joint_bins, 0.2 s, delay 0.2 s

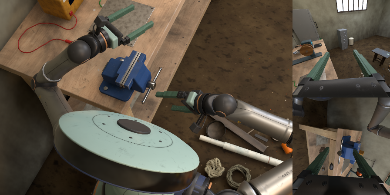R joints 93 40 -86 128 -82 37 -95, 317 65 985, 0 83 -56, -5 56 83, 80. L joints 62 58 -14 133 -116 75 34, 465 211 1194, 90 -39 -19, -40 -92 -3, 80. Torso joints 254. Camera -112 -186 2019, 36 28 -89, 43 -90 -11

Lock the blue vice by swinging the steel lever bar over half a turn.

done
